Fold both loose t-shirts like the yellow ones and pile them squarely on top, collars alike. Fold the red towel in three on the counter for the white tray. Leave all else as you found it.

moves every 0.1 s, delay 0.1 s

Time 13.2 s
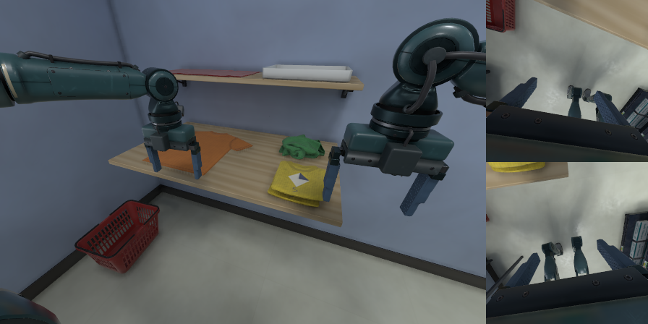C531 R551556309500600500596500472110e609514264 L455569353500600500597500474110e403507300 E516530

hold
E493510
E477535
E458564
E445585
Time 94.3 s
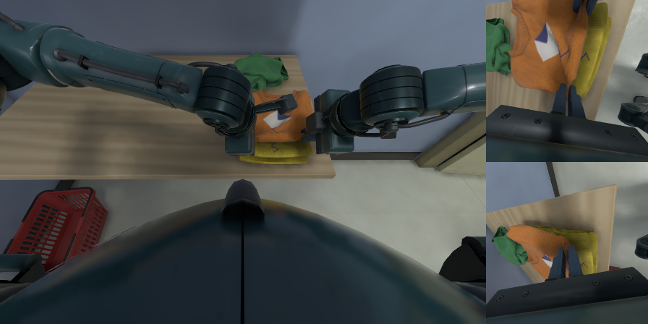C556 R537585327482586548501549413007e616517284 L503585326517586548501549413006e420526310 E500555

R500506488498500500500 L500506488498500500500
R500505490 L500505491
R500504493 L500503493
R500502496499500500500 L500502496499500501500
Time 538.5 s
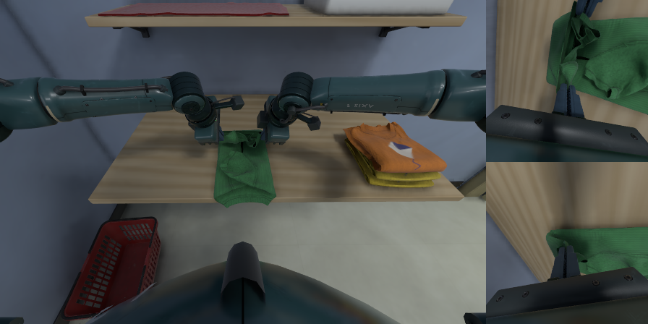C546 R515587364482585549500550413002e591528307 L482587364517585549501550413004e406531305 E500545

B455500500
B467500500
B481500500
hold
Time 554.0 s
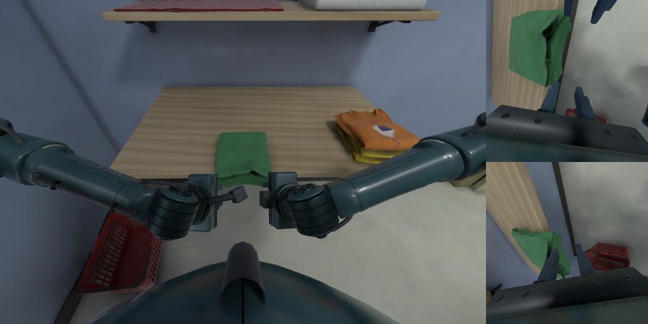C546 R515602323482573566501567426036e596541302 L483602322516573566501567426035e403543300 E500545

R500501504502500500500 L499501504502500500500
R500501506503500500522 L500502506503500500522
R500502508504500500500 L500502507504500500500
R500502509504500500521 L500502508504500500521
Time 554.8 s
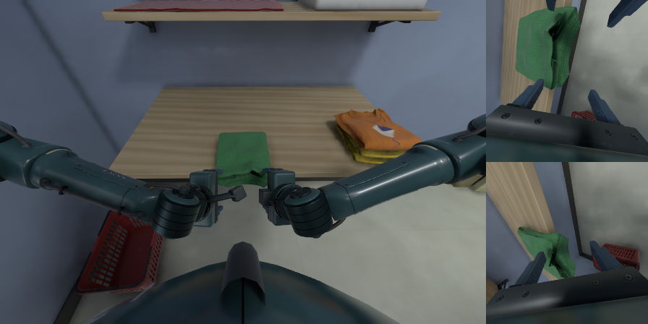C546 R515603328482567572501573432089e595543302 L483603328516567572501573432090e402545300 E500545

R500503512 L500503511502500500500
R500503512502500500506 L501503512502500500505
R500503513502500500500e499498501 L500503513502500500500
R500503514502500500500 L500504513
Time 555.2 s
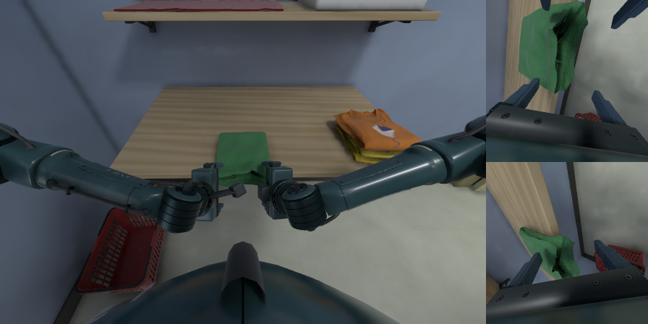C546 R515604333482565574501575434102e595544302 L483604333516565575501575434102e403546300 E500545

R500502513 L500503514501500500500
R500502513 L500501514e501497501
R500501513 L500500513e501496501
R500500512 L500500512501500500503e500496501
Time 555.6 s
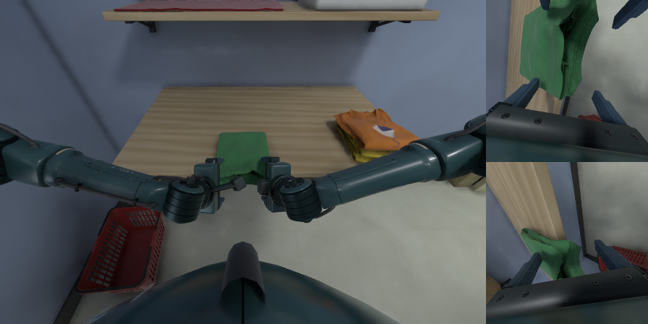C546 R515605339482564575501576436102e595543303 L483605339516564576501576436102e403546300 E500545

R500499512 L500500512
R500499511 L500500512
R500500510 L500499511
R499500509 L500499509
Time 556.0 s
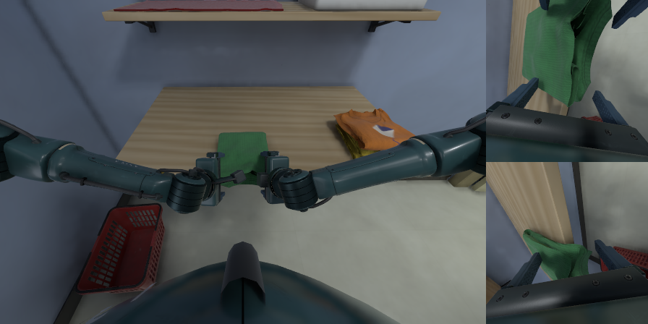C546 R515605344482564575501576436102e595542303 L483606344516563576501577436105e403545300 E500545

R500500507 L500499507
R500499504 L500500505
R500499502
L500500500
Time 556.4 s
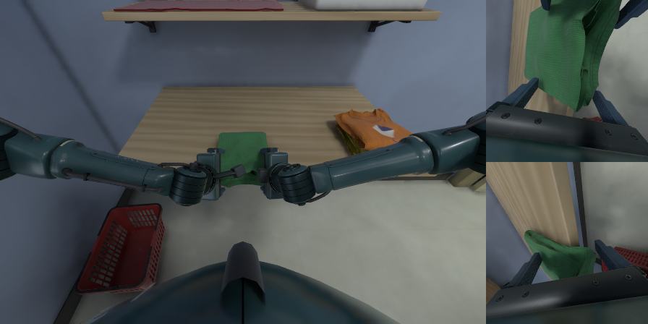C546 R515605347482564575501576436102e594542303 L482605347516563576501577436105e403544301 E500545

hold
hold
R500500499501500500497 L500499500500500500495
R500499499 L500499499499500500486
R501499498500500500491 L500498498
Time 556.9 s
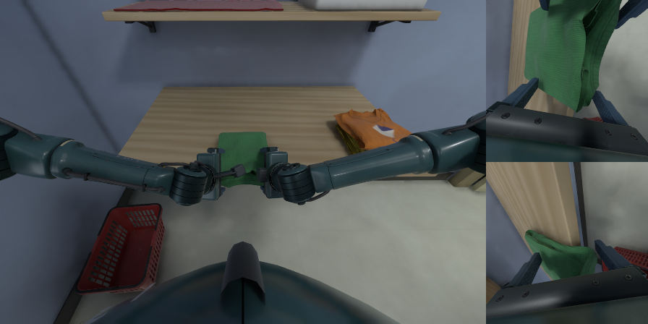C546 R515605347482563575501577436099e594542303 L482605347516563576501577436102e403544300 E500545

R501497498500501500490 L500497498500500499486
R500497497500501500490 L500497498
R499497497500500501490 L500497497500500500486
R500497497500500501490 L500497496
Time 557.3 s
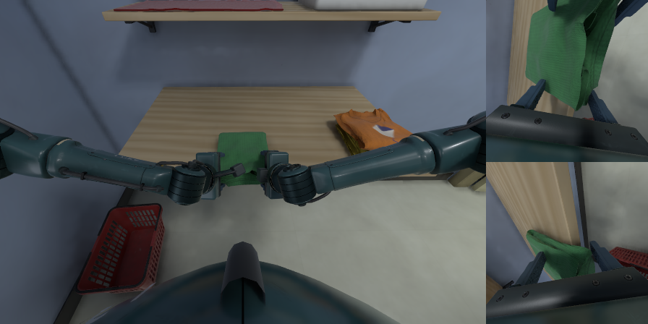C546 R515604346482563576501577436081e594542303 L482604346517563576501577436079e403544300 E500545

R501496496500500500490 L501496496500500500486
R500497496500500500490 L500497497
R500497497500500500490 L500497497500500500488
R500497497500500500490 L500497497
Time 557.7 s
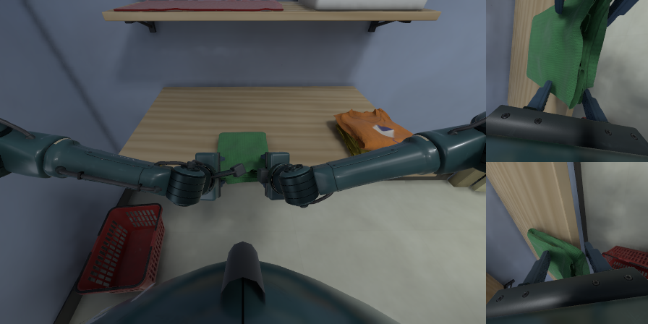C546 R515603345482563576500577436061e595541302 L483603345517563576501577436056e402543300 E500545

R500496497500500500490 L500497497500500500490
R500496497500500500490 L500497497
R500497497500500500490 L500496497500500500491
R500497497500500500490 L500497497
